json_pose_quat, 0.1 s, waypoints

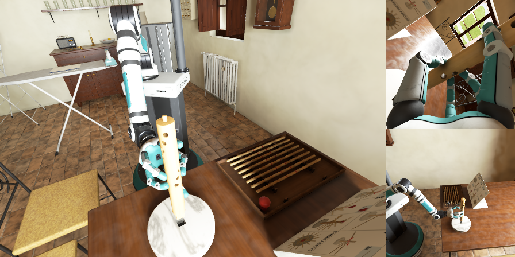R 735 396 233, 70 71 0, 71 -70 2, 36, tips 0 -27 146, 89 -29 145, 15 21 146, -15 21 146, -89 -29 145. Base. Camera 1034 552 589, -80 -24 -55, -24 97 -7
{"arm": {"position": [0.735, 0.396, 0.233], "rotation": [0.265, -0.651, -0.278, -0.654], "gripper": 0.036, "thumb": [0.000, -0.027, 0.146], "index": [0.089, -0.029, 0.145], "middle": [0.015, 0.021, 0.146], "ring": [-0.015, 0.021, 0.146], "little": [-0.089, -0.029, 0.145]}, "base": [0.000, 0.000, 0.000]}

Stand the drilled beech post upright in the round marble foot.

{"arm": {"position": [0.736, 0.395, 0.221], "rotation": [0.266, -0.657, -0.266, -0.654], "gripper": 0.021, "thumb": [0.000, -0.010, 0.137], "middle": [0.019, 0.009, 0.143], "ring": [-0.018, 0.009, 0.142]}}
